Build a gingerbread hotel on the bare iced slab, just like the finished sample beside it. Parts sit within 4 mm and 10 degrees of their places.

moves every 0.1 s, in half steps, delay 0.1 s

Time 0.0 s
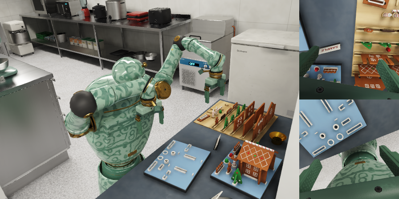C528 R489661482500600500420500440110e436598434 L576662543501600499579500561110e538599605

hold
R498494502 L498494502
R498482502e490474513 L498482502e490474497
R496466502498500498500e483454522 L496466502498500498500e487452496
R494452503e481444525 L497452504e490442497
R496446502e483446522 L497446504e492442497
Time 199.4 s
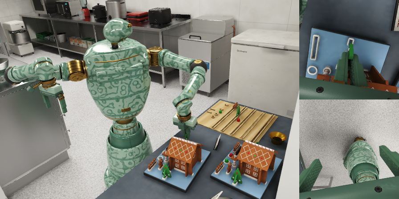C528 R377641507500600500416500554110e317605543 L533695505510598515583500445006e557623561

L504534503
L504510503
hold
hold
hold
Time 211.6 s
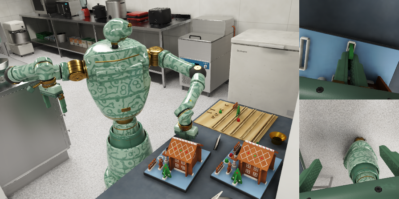C528 R377641507501600500416500554110e317605543 L534707505509599513583500445006e556632562

L500498500
L501498502
hold
hold
hold
hold
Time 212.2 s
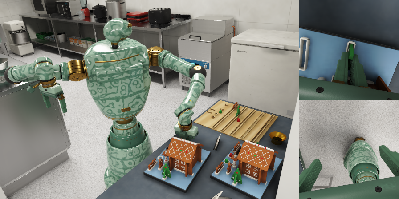C528 R377641507500600500416500554110e317605543 L534707505509599513583500445006e556632562

L500500500500500500511
hold
hold
L501500502
L501494502
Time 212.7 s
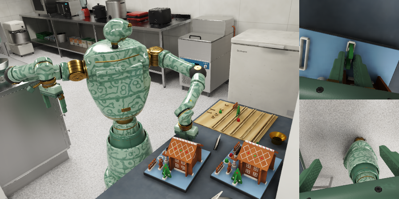C528 R377641507500600500416500554110e317605543 L534707505509599513583500445017e556632562

L501474502
L505448504
L515428515
L534428530
L555452550497502504500
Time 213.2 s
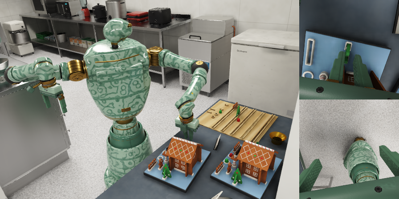C528 R376641507501600500416500554110e317605543 L536695507509599513583499445017e559626564

L572476564496502505500
L578490568496502505500
L578492568496502505504
L578494568494504505500
L580494567494504505503
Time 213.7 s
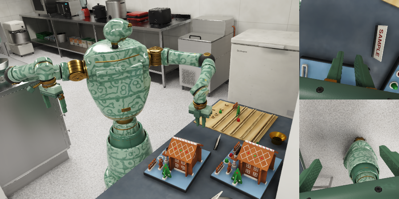C528 R377641507501600500416500554110e317605543 L556690524505600508582500443021e572623586

L577494566494504505500
L577494566492504506500
L578494568492506506500
L580494567492506506500
L580492567492504506500
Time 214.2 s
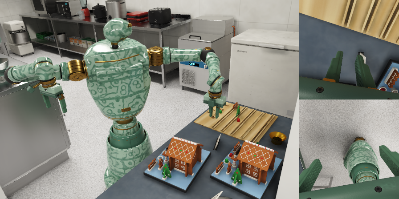C528 R377641507501600500416500554110e317605543 L577689542500600500579500439024e578622611

L578492568492504506500
L578492568492504506500
L577494566492504506500
L578494568493504504500
L577494566493504504500
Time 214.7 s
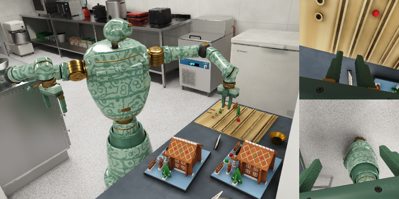C528 R377641507501600500416500554110e317605543 L599687560493600493577500436024e577620630

L576492569493504504500
L575498567495502503500
L572512564496502502500
L562528554497502504500
L538538534
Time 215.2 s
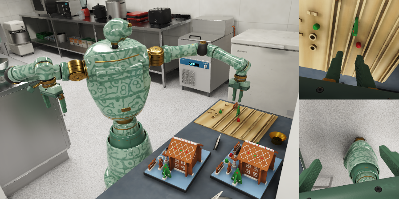C528 R377641507501600500416500554110e317605543 L619688578490599488575500434024e576619637

L518538518
L505522506
hold
hold
L500500500
hold
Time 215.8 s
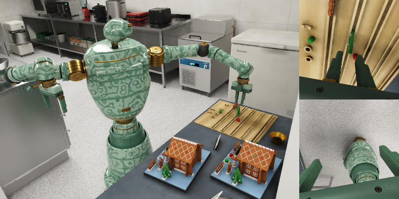C528 R377641507500600500416500554110e317605543 L623694581489599487575500434024e576621634

L500504500
L499514498499502498500
L501526497
L502534499
L501534502
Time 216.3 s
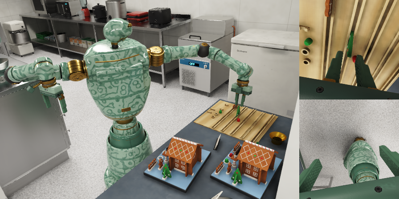C528 R377641507500600500416500554110e317605543 L623697581490599487574499433024e576621633

L499526503
L500516500498500501500
L500508500
hold
hold
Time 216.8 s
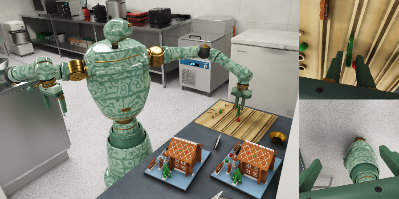C528 R377641507500600500416500554110e317605543 L623704581489598487574499433024e577623631

L500498500500500500497
hold
L500498500500500500497
L498498501500500500497
L498500501500500500497
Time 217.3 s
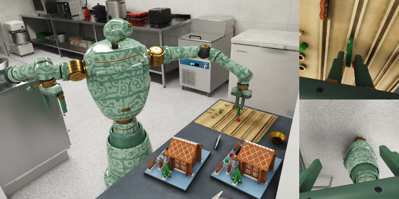C528 R377641507500600500416500554110e317605543 L623704581489599487574499433018e577623631

L500500500500500500497
L501500502500500500497
L501498502500500500497
L500498500500500500497
L500498500500500500497
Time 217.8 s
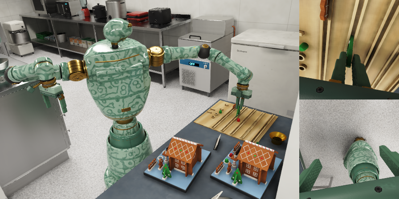C528 R377641507500600500416500554110e317605543 L623704581489599487574499433011e577623631

L500500500500500500497
hold
L498500501500500500497
hold
hold
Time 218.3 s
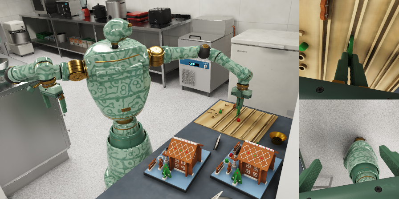C528 R377641507500600500416500554110e317605543 L623704581489599487574499433006e577623631

L500500500500500500506
hold
hold
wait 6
L499484498
L496466497500498500500
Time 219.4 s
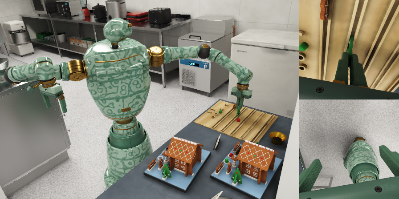C528 R377641507500600500416500554110e317605543 L623704581489599487574499433005e577623631

L489446483503492501500
L476438463505486504500
L459446438506478508500
L446462422509470509500
L440470414511466508500
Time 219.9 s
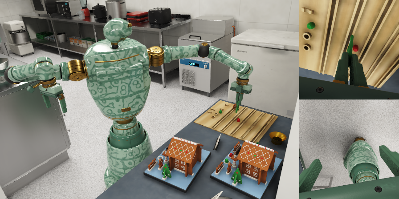C528 R377641507500600500416500554110e317605543 L618691573488599488581503441005e577621632

L435470414510464506500
L433472418510464506500
L432472420511464503500
L431474423510462502500
L429476424509462500500e501492445
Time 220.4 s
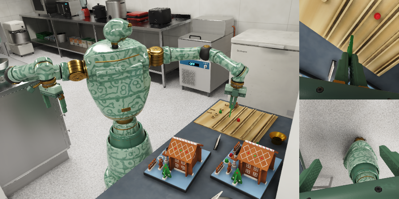C528 R377641507500600500416500554110e317605543 L602684553485599493594512468005e578622620

L429486429509462500500
L429494433508462498500
L427500437507462496500
L428498440506464495500
L429498445505464493500
